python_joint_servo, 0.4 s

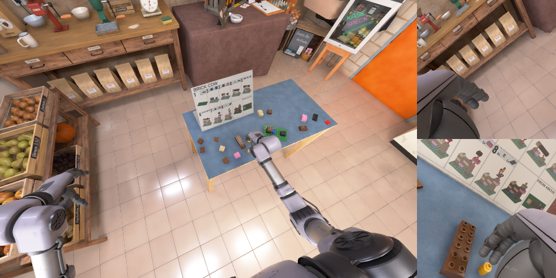R joints -3 21 98 11 -58 16, 471 -409 61, 0 -1 -100, 98 -18 0, 42, tips 15 18 124, 23 75 126, 5 75 125, -11 40 66, -27 38 59. L joints 11 35 130 32 -97 22, 471 364 307, 0 0 -100, -100 0 0, 96, tips 15 12 123, 26 -105 124, 5 -106 125, -16 -106 122, -40 -102 103. Torso joints 528. Base. Head -23 62. Camera 219 -25 842, 43 -18 -88, -39 -92 0
right.servo_j([-0.057, 0.369, 1.717, 0.196, -1.021, 0.276])
right.gripper.move(0.042)
right.move_thumb(0.015, 0.018, 0.124)
right.move_index(0.023, 0.075, 0.126)
right.move_middle(0.005, 0.075, 0.125)
right.move_ring(-0.011, 0.040, 0.066)
right.move_little(-0.027, 0.038, 0.059)
left.servo_j([0.187, 0.619, 2.267, 0.552, -1.700, 0.385])
left.gripper.move(0.096)
left.move_thumb(0.015, 0.012, 0.123)
left.move_index(0.026, -0.105, 0.124)
left.move_middle(0.005, -0.106, 0.125)
left.move_ring(-0.016, -0.106, 0.122)
left.move_little(-0.040, -0.102, 0.103)
torso.move(0.528)
base.move(0.000, 0.000, 0.000)
head.move(-0.399, 1.083)

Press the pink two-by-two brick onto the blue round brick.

right.servo_j([-0.111, 0.196, 1.816, 0.162, -1.052, 0.056])
right.gripper.move(0.043)
right.move_index(0.023, 0.076, 0.126)
right.move_ring(-0.012, 0.040, 0.065)
left.servo_j([0.186, 0.619, 2.267, 0.552, -1.699, 0.385])
head.move(-0.397, 1.083)
